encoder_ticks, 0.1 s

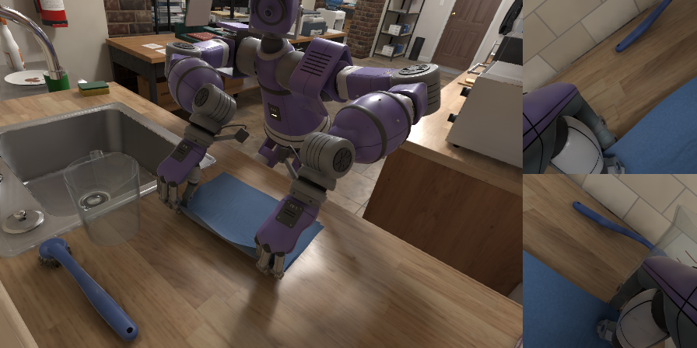R joints 125 -13 -93 58 -120 76 -108, 603 187 31, 0 -1 -100, 100 5 0, 0, tips 20 47 121, 21 61 127, 4 54 125, -12 49 122. L joints -18 116 35 88 92 -40 25, 591 420 30, 0 0 -100, -100 -6 0, 0, tips 15 -33 124, 22 -49 125, 8 -49 125, -13 -49 123. Torso joints 360. Camera 912 606 472, -67 -48 -56, -64 76 11
3471,1900,989,2703,681,2910,823,0,20,47,121,21,61,127,4,54,125,-12,49,122,1847,3364,2449,3051,3097,1595,2335,0,15,-33,124,22,-49,125,8,-49,125,-13,-49,123,360

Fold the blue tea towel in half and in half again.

3476,1906,987,2724,675,2915,838,0,19,71,107,20,35,115,5,44,119,-12,49,122,1861,3352,2444,3065,3082,1595,2344,0,20,-72,105,18,-28,114,5,-39,119,-12,-47,122,360
